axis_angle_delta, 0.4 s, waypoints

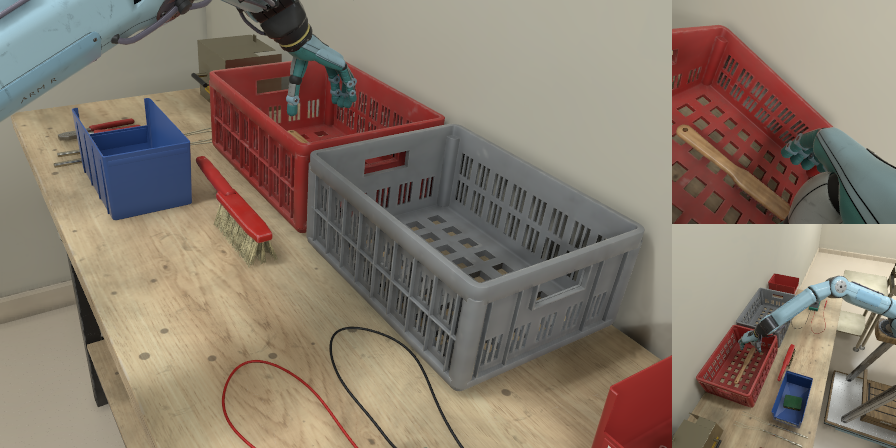R 950 326 175, 1 0 -100, 99 11 1, 85, tips 15 -3 125, 21 97 126, 4 96 125, -13 97 121, -28 96 106. Camera 384 -654 601, 46 72 -51, 86 -51 5

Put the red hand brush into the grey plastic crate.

position: -14.2 -6.6 4.3; rotation: 0.02 0.29 -0.96 1.9; gripper: 8.5; thumb: 0.0 0.0 0.0; index: 0.0 0.0 0.0; middle: 0.0 0.0 0.0; ring: 0.0 0.0 0.0; little: 0.0 0.0 0.0
